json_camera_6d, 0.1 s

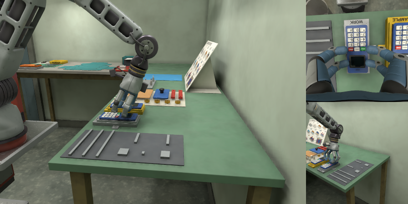R -116 36 794, -38 87 30, 13 -27 95, 39, tips 19 -28 130, 18 28 131, -18 28 130, -18 -28 130. Base. Camera 1141, 0 -95 -31
{"arm": {"position": [-0.116, 0.036, 0.794], "rotation": [-0.916, -0.402, 0.008, 0.129, -0.275, 0.953], "gripper": 0.039, "thumb": [0.019, -0.028, 0.130], "index": [0.018, 0.028, 0.131], "middle": [-0.018, 0.028, 0.130], "ring": [-0.018, -0.028, 0.130]}, "base": [0.000, 0.000, 0.000]}

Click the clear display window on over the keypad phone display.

{"arm": {"position": [-0.116, 0.037, 0.794], "rotation": [-0.916, -0.402, 0.008, 0.129, -0.275, 0.953], "gripper": 0.031, "thumb": [0.019, -0.023, 0.130], "index": [0.018, 0.023, 0.131], "middle": [-0.018, 0.023, 0.130], "ring": [-0.018, -0.023, 0.130]}, "base": [0.000, 0.000, 0.000]}
